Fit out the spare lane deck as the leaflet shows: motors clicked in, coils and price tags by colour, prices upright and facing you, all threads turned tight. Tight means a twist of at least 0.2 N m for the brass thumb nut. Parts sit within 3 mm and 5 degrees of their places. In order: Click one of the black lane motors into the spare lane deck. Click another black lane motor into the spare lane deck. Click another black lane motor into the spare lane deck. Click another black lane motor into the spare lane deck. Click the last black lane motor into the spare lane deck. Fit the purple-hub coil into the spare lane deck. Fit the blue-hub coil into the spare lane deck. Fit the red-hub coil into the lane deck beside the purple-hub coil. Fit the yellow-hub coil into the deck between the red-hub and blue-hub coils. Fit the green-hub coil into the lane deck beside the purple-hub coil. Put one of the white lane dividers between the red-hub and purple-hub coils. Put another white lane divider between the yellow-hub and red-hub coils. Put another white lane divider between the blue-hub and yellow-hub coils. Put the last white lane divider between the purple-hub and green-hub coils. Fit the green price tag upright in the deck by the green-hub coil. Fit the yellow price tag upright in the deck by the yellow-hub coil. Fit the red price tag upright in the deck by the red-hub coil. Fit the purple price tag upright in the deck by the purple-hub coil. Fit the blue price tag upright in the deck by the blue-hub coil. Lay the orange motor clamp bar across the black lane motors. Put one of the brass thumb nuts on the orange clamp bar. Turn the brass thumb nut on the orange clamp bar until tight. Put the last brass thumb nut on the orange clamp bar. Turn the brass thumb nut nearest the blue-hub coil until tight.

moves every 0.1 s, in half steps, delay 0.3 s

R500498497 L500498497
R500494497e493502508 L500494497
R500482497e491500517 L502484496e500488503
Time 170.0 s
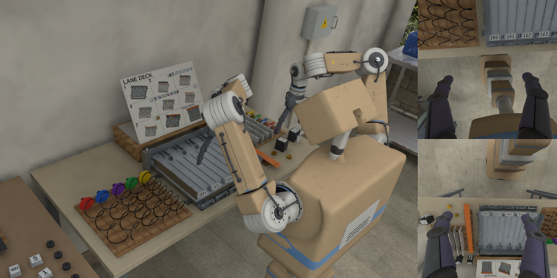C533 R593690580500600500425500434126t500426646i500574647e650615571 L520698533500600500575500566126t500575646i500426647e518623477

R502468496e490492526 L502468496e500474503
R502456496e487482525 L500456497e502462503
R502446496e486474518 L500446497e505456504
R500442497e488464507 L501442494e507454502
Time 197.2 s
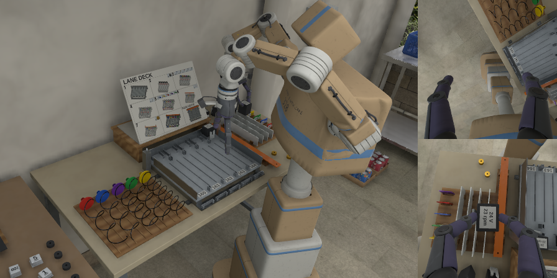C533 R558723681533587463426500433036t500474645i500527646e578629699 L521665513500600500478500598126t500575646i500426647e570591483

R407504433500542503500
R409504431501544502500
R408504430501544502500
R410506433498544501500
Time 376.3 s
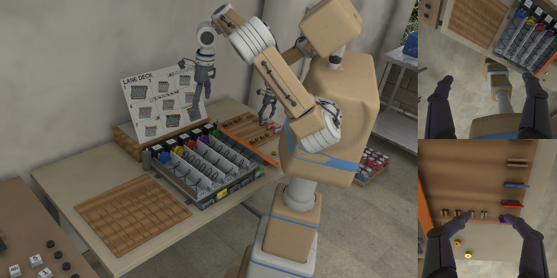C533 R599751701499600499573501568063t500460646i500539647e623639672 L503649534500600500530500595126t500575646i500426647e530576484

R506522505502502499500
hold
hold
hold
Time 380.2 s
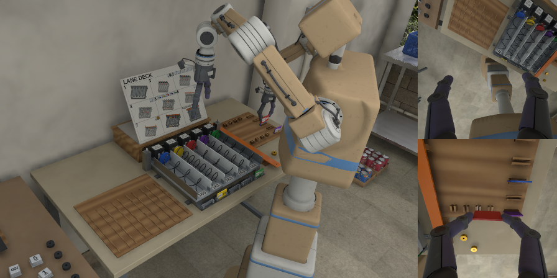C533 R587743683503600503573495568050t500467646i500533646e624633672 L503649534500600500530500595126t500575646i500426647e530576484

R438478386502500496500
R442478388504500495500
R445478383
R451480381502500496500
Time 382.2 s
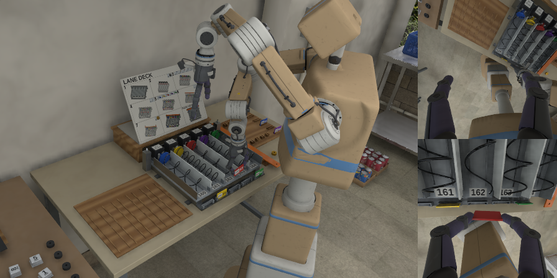C533 R550749574516598514572479566050t500467646i500533646e552647604 L503649534500600500530500595126t500575646i500426647e530576485

hold
hold
hold
hold
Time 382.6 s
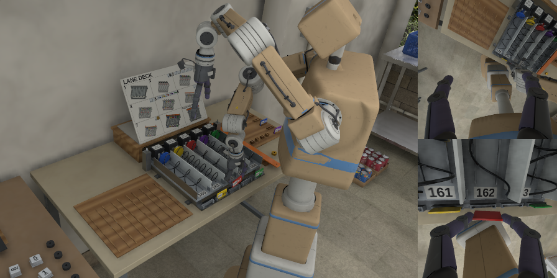C533 R549757573515598514572479566050t500467646i500533646e553653600 L503649534500600500530500595126t500575646i500426647e530576485

hold
R504498502
hold
R504498502
R504498502
hold
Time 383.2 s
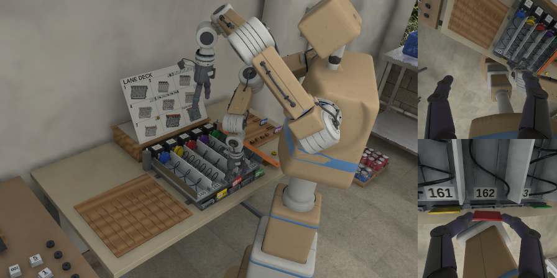C533 R549757574515598514572479566050t500467646i500533646e553653601 L503649534500600500530500595126t500575646i500426647e530576485

R503498500
R502502499e504510499
R500512500e508520497
R500518503e509522495
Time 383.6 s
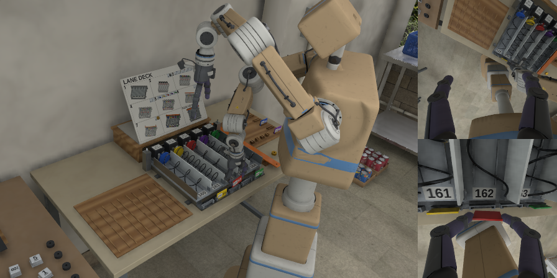C533 R550757574515598514572479566050t500467646i500533646e553653601 L503649534500600500530500595126t500575646i500426647e530576485

R501516502e509520495
R501508502501500502500e508514497
R496502505
R494500505
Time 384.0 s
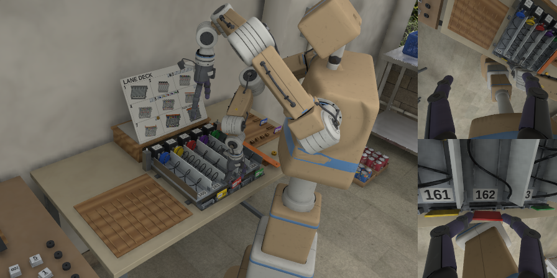C533 R549760574515598514572479566050t500467646i500533646e555657600 L503649534500600500530500595126t500575646i500426647e530575485

R492498499497500502500
R495500494493500508500
R502504499488500514500
R508508504483500518500
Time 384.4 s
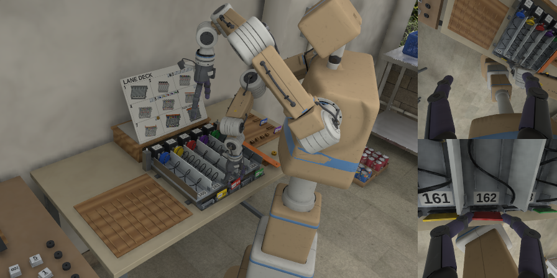C533 R548761575515598514572479566050t500467646i500533646e556657600 L503649534500600500530500595126t500575646i500426647e530575485

R511508507482500519500
R509508505485500517500
R510510503
R507508499
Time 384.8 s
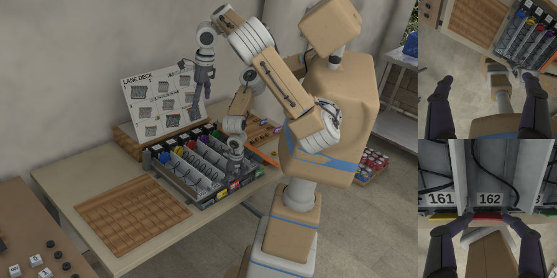C533 R548763574505600506573493568050t500467646i500533646e557658611 L503649534500600500530500595126t500575646i500426647e530575485

hold
R502500499
hold
hold
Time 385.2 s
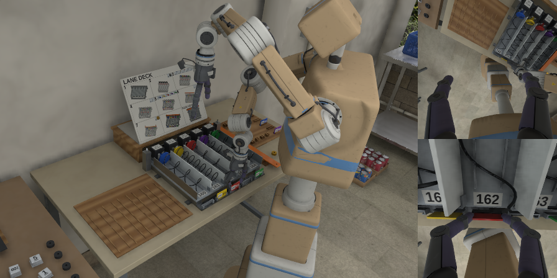C533 R549765574499600501573500568050t500467646i500533646e558659614 L503649534500600500530500595126t500575646i500426647e530575485

R503496500t500509498i500486497
Rt500501500i500499500
Rt500498500i500502500
R502494499t500496500i500504500
R502478499t500494500i500505500
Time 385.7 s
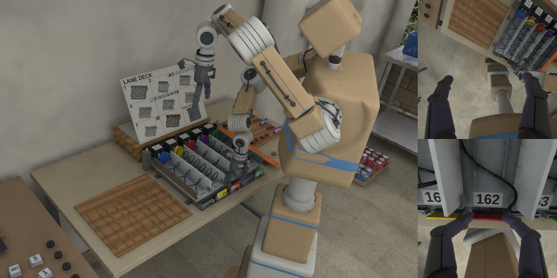C533 R549765574500600501573500568052t500466646i500534647e558659614 L503649534500600500530500595126t500575646i500426647e530575485

R502460499i500505500
R501434502t500497500i500503500
R503414500i500501500
R502394499
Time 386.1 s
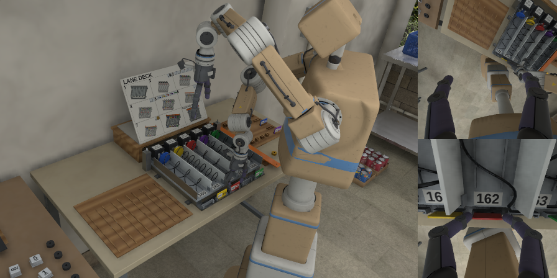C533 R549762574499600501573500568060t500461646i500538647e557657615 L503649534500600500530500595126t500575646i500426647e530575485

R502382499499500498500
R502380499e482414516
R503388500e484404505
R504410499e488412497
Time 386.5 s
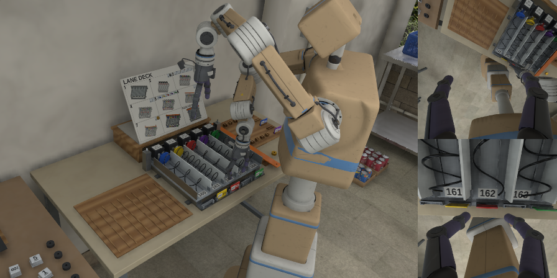C533 R549744574499600500573501568064t500460646i500540647e554645620 L503649534500600500530500595126t500575646i500426647e530575485

R503436498e496442501
R504466499
R503486500
hold
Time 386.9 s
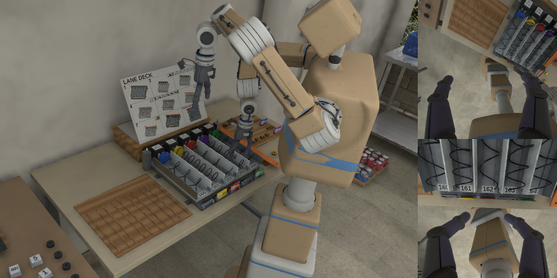C533 R549724575499600500573501568064t500460646i500540647e552628621 L503649534500600500530500595126t500575646i500426647e530576485

hold
hold
B498497500
B494489500
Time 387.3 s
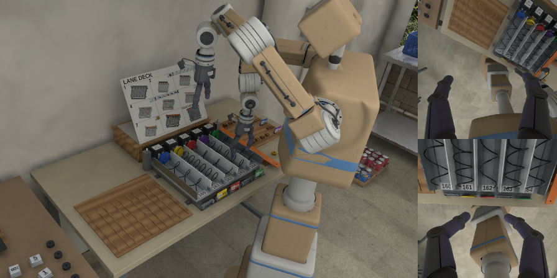C533 R549721575500600500573500568064t500460646i500540647e552627621 L503649534500600500530500595126t500575646i500426647e530575485

B488477500
B482466501
B478460501
B475455500
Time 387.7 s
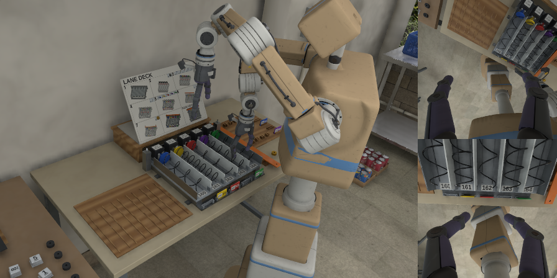C533 R550721576500600500573500568064t500460646i500540647e555627625 L505649535500600500530500595126t500575646i500426647e534575488

B475454500
B478459500
B481465500
B486475500
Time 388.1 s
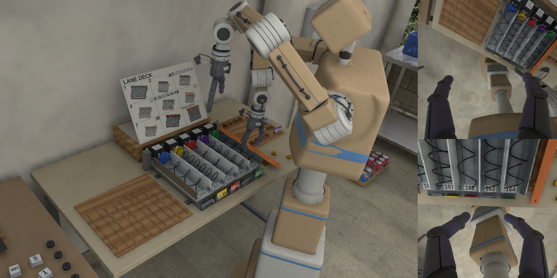C533 R565721591500600500573500568064t500460646i500540647e569627639 L520649550500600500530500595126t500575646i500426647e548575502

B492486500
hold
hold
hold
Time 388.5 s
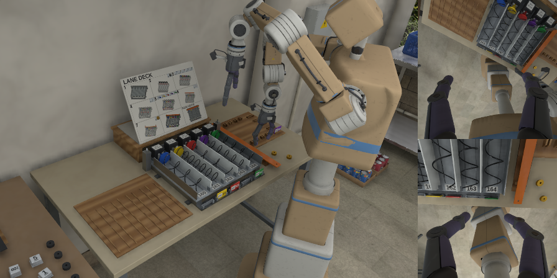C533 R576721601500600500573500568064t500460646i500540647e578627647 L531649561500600499530501595126t500575646i500426647e557576511

hold
hold
hold
hold
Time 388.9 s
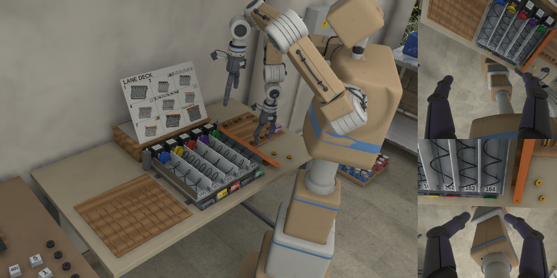C533 R575721600500600500573500568064t500460646i500540647e579627647 L530649559500600500530500595126t500575646i500426647e557575511

hold
hold
hold
R506504524
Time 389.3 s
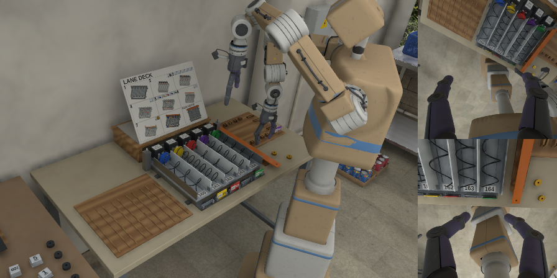C533 R576721601500600500573500568064t500460646i500540647e579627647 L530649560500600500530500595126t500575646i500426647e557575511

R509514554
R510524588
R512530614
R514532626
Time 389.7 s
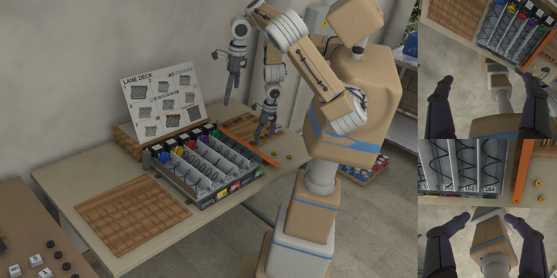C533 R576722604500600500573500568064t500460646i500540647e580628652 L530649559500600500530500595126t500575646i500426647e557575511

R516534629
R520534624
R528534625e585504584
R537534623
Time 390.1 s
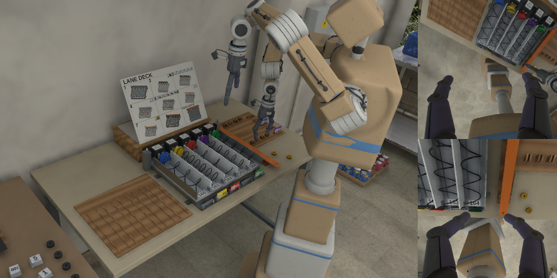C533 R578729627500600500573500568064t500460646i500540647e593631673 L530649560500600500530500595126t500575646i500426647e557575511

R545532614
R557532610e604520556
R565532607
R572534606e608516538
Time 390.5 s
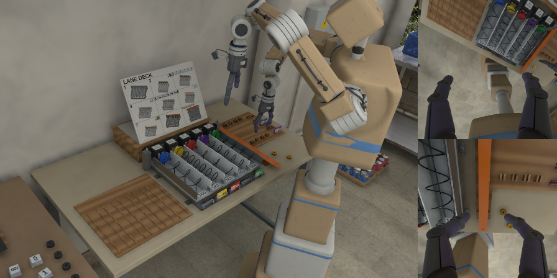C533 R584736653500600500573500568064t500460646i500540647e612633689 L530649560500600500530500595126t500575646i500426647e557576511

R574534605e599512527
R576534605
R574532602
R565532591
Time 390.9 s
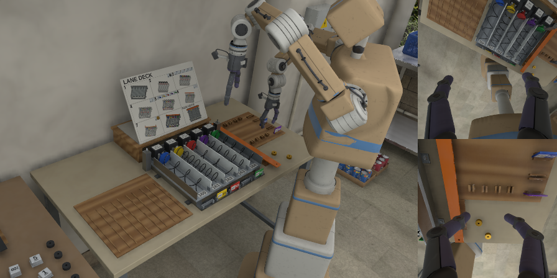C533 R597744675500600500574500568064t500460646i500540647e634636697 L530649560500600500530500595126t500575646i500426647e557576511

R553534575
R535536546
R519536521
R506524505
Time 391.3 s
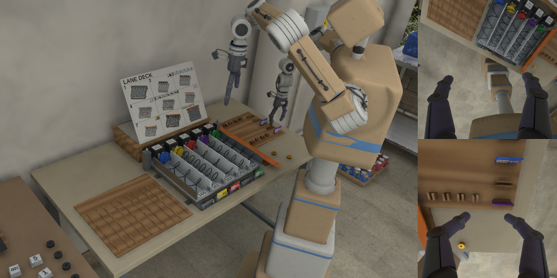C533 R613753697500600499573500568064t500460646i500540647e645637698 L530649560500600500530500595126t500575646i500426647e557575510

hold
hold
hold
hold
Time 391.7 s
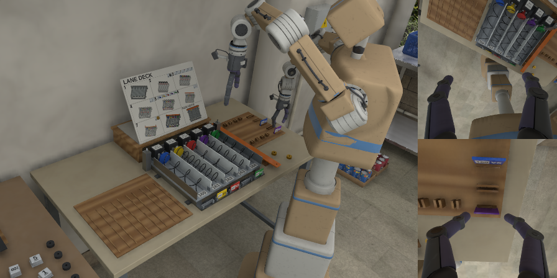C533 R615758700500600500573500568064t500460646i500540647e644640697 L530649560500600500530500595126t500575646i500426647e557576510

hold
R499496496
R498496494
hold
R502496496
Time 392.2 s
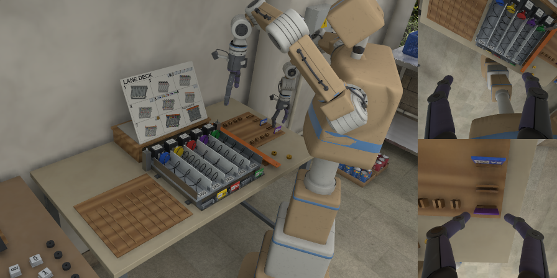C533 R615758700500600500573500568064t500460646i500540647e644640697 L530649560500600500530500595126t500575646i500426647e557575511

hold
R503498498
R502512496
R504526495
R505528496
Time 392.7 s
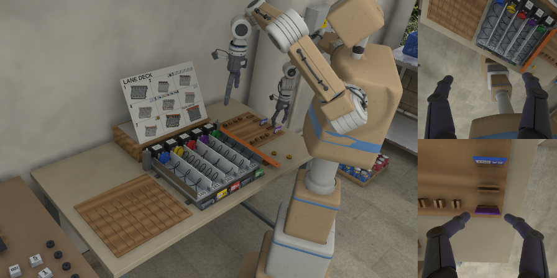C533 R615758700500600500573500568064t500460646i500540647e644640697 L530649560500600500530500595126t500575646i500426647e557575511

R503520498
R502508496
hold
hold
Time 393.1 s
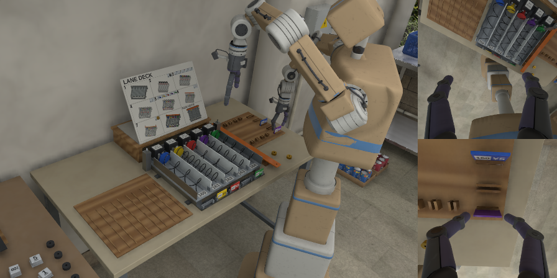C533 R615763700500600500573500568064t500460646i500540647e641643696 L530649560500600500530500595126t500575646i500426647e557575511

R502496499
Rt500505500i500495500
R502498499
R500500497t500505500i500495500
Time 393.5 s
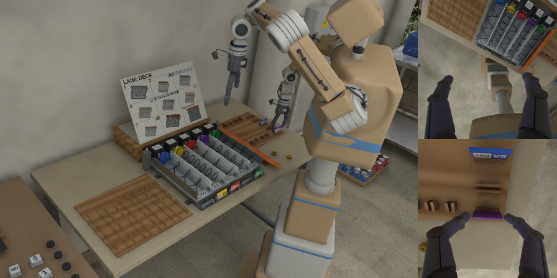C533 R615764699500600500573500568064t500460646i500540647e641644696 L530649560500600500530500595126t500575646i500426647e557575510

Rt500505500i500495500
Rt500505500i500495500
Rt500502500
Rt500508498i500486497
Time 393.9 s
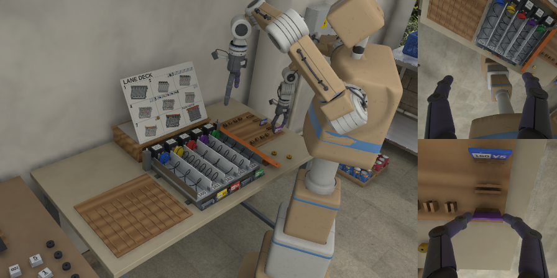C533 R615765700500600500573500568054t500465646i500535647e641644696 L530649560500600500530500595126t500575646i500426647e557575511

Rt500514496i500477494
R502494499t500517496i500474493
R502476499t500518496i500474493
R502454496
R501432494
R498420491
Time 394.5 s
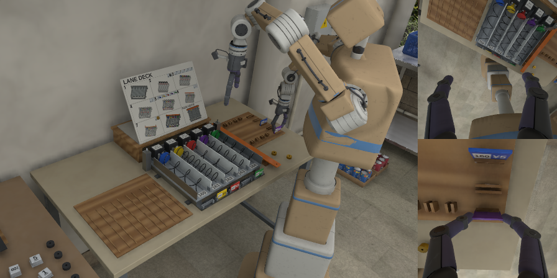C533 R615762700500600500573500568050t500467646i500533646e642643696 L530649560500600500530500595126t500575646i500426647e557575511

R484432477
R469450456498500501500
R449468428497500502500
R433476407495500504500
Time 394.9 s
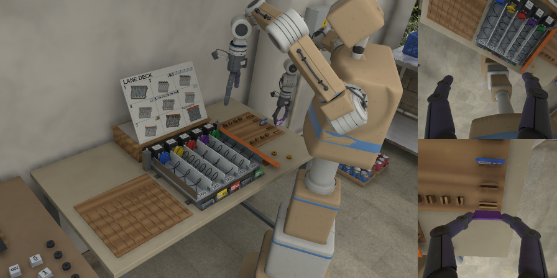C533 R614750698499600500573500568050t500467646i500533646e649636698 L530649560500600500530500595126t500575646i500426647e557575510

R425480393495500504500
R424480392495500504500
R425480393495500504500
R426478391495500504500
